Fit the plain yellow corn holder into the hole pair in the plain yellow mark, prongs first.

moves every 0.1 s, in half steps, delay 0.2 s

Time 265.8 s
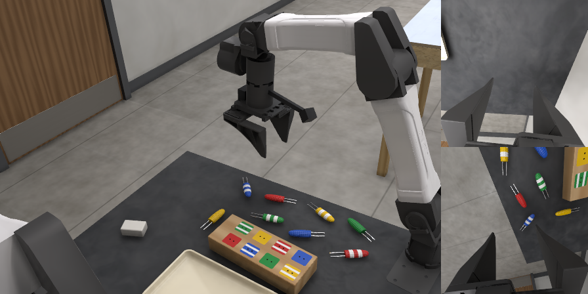C534 R520633445499600500435499424075 L424634332500600501436501423075

hold
R498500496497506501500
R495502490494516499492
R484506483489528498500
R476508478485538498492
R469512474482546498500
R466514472479552499491
R462516470478556501500
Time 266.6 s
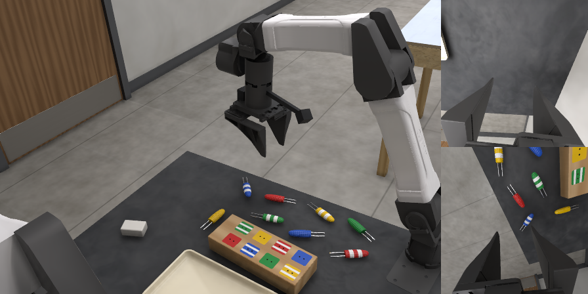C534 R519634444499600498429498429059 L424634332500600501436501423075

R460518470478558501492
R459518472478558501500
R456516473478558501500
R453516473478558501500
R449516476478558501500
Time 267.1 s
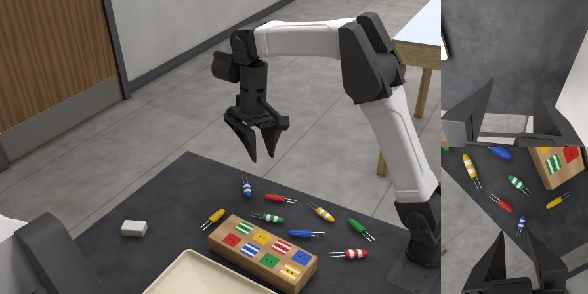C534 R513637440498599487412492453042 L424634332500600501436501423075

R448518477478558501500
R448518477478558501500
R450518478478558501500
R449518480477560502500
R449518480477560502500
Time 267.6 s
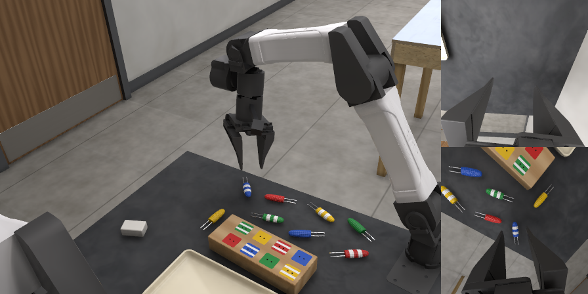C534 R506641436492597476402489486042 L424634332500600501436501423075

R446518481477560502500
R444516484479558503500
R443512486479558503500
R444510489481558505500
R442510488481560505500
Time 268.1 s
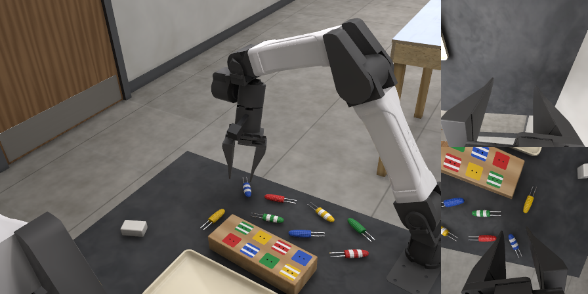C534 R500644432486594468402490516042 L424634332500600501436501423075

R443508486481558505500
R443508486479558503500
R446508485479556503500
R454508483480552502500
R463508484483542501500
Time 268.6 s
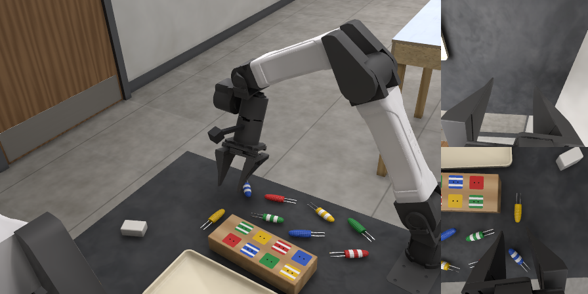C534 R493648429476590464411495546042 L424634332500600501436501423075

R472504488487532502500
R478500494491522504500
R485496498493514503500
hold
hold
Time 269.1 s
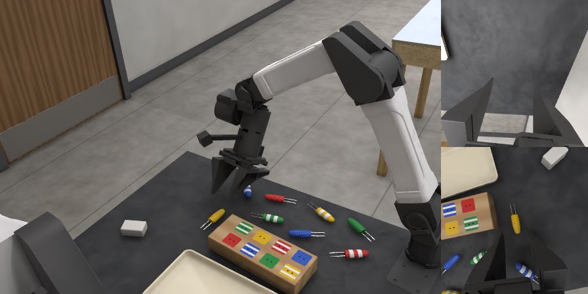C534 R488651425469587462424502565042 L424634332500600501436501423075

R491494499
R488502497500500504500
R483512494501498506500
R479524489500494507500
R477538484499492506500
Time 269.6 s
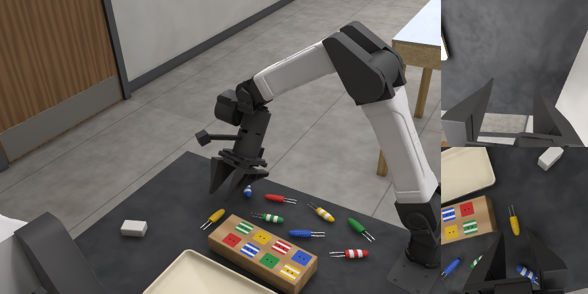C534 R487651425468586461426502567042 L424634332500600501436501423075

R481546481500492504500
R486550482498490503486
R492544486
R495534492498494503500
R496520495
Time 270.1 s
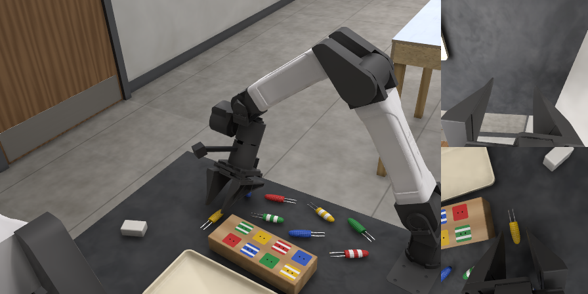C534 R485657422469586460423502564036 L424634332500600501436501423075

R495510497
hold
R498502496498498503492
hold
R498500496499498502480
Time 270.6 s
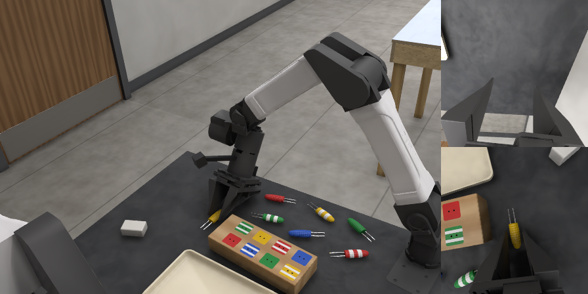C534 R485662422469586459422503563028 L424634332500600501436501423075

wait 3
R498500499
hold
hold
R504492493500490504500
R510482487501480510500
R513468482504468517500
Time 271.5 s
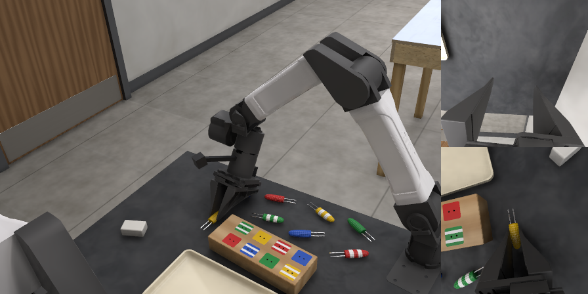C534 R485662421469586459422503563017 L424634332500600501436501423075

R514452478506460525500
R515440476508454529500
R517436473509450534500
R520440468509448534500
R524446465511448535500
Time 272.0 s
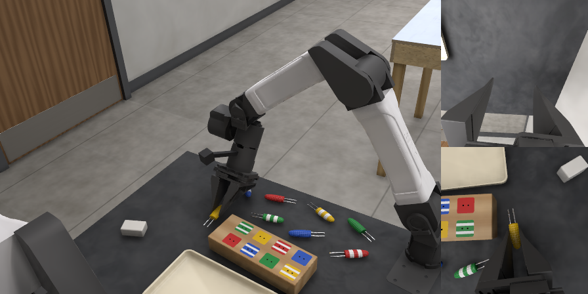C534 R486656420468584457413492549017 L424634332500600501436501423075

R527450465511448535500
R528454466513448536500
R532458468513448536500
R532462471513448536500
R532464471513448536500
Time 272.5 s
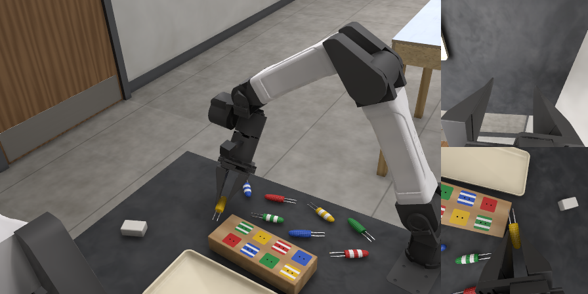C534 R490647415464582455407471522017 L424634332500600501436501423075

R532468471513448536500
R532470471515448537500
R533472473515448537500
R532476475515448537500
R531478477515450537500
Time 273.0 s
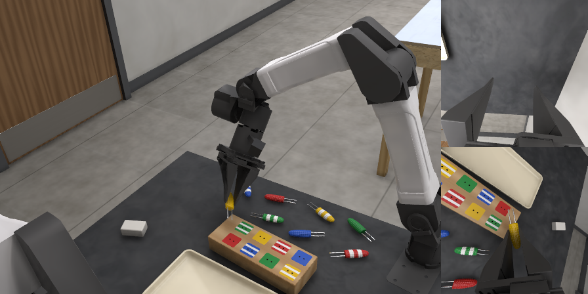C534 R494642411462579452412453492017 L424634332500600501436501423075

R532482475516450538500
R532482475515450540500
R530484478515450540500
R528484482517450541500
R527486484517452541500
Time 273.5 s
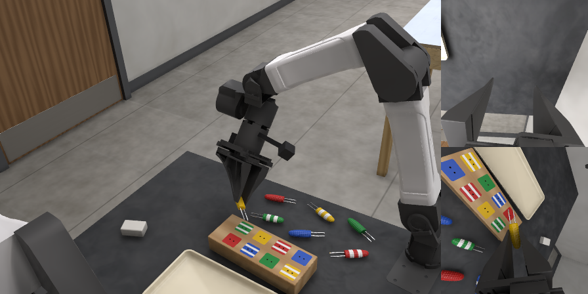C534 R500638407460576449429439465017 L424634332500600501436501423075

R524486484517452541500
R523490486517452541500
R520492487517452541500
R520494487517454541500
R519494488518454544500
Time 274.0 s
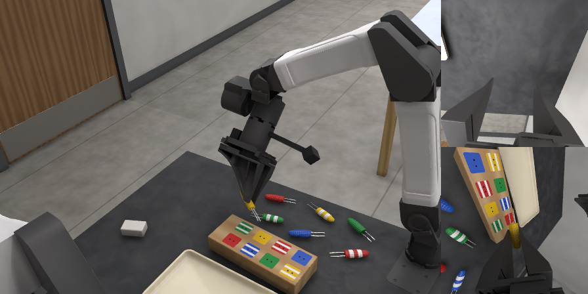C534 R504636405457572446456431442017 L424634332500600501436501423075

R516496489518454544500
R512496491518454544500
R510498492519454545500
R510498492519456545500
R508498491519456545500
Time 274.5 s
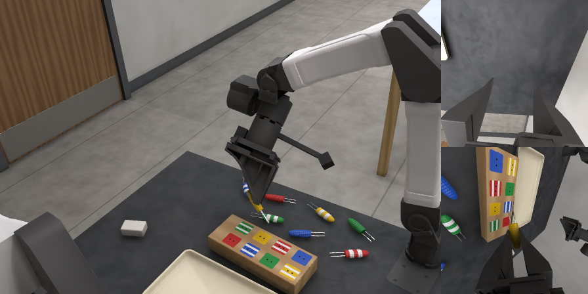C534 R507636403456569443488432428017 L424634332500600501436501423075

R505498491520456548500
R500498493520456548500
R497498493522456549500
R496498495522458549500
R494498494521458550500
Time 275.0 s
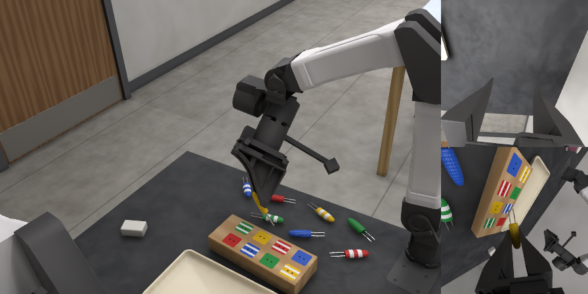C534 R509636401454565439521442422017 L424634332500600501436501423075

R494498494521458550500
R491498495522458551500
R491498495522458551500
R490500494522460551500
R490500494522460551500
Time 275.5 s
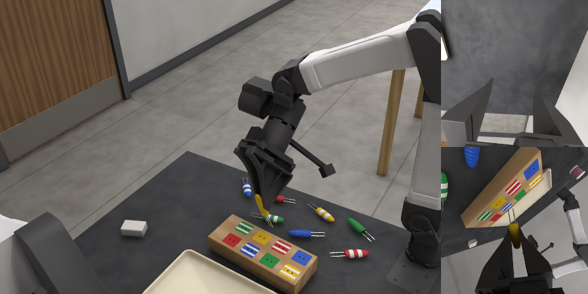C534 R510636400453561437551460424017 L424634332500600501436501423075

R488502493522462551500
R488504493522464549500
R491506492518468544500
R493504493514474534500
R491502495511480528500
